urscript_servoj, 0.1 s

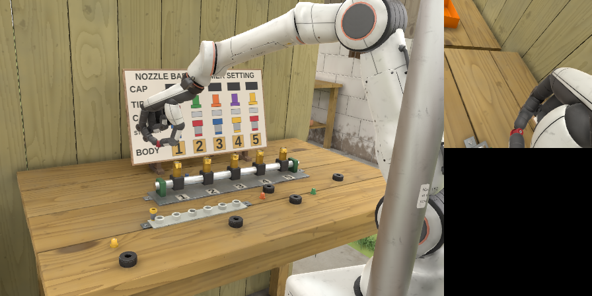R joints -29 17 92 14 42 -49, 612 389 152, 3 4 -100, 63 78 5, 0, tips 25 51 154, 26 80 156, 9 64 89, -15 61 79, -31 60 73. Torso joints 426. Base. Camera -432 534 467, 91 -29 -29, -29 -96 5
servoj([-0.4996, 0.3005, 1.5998, 0.2441, 0.7314, -0.8536])
rq_move(255)
set_thumb([0.025, 0.051, 0.154])
set_index([0.026, 0.080, 0.156])
set_middle([0.009, 0.064, 0.089])
set_ring([-0.015, 0.061, 0.079])
set_little([-0.031, 0.060, 0.073])
set_torso([0.426])
set_base([0.000, 0.000, 0.0000])

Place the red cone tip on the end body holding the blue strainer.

servoj([-0.4338, 0.2658, 1.6401, 0.2783, 0.7688, -0.9530])
rq_move(254)
set_thumb([0.025, 0.056, 0.152])
set_index([0.027, 0.075, 0.154])
set_ring([-0.015, 0.062, 0.079])
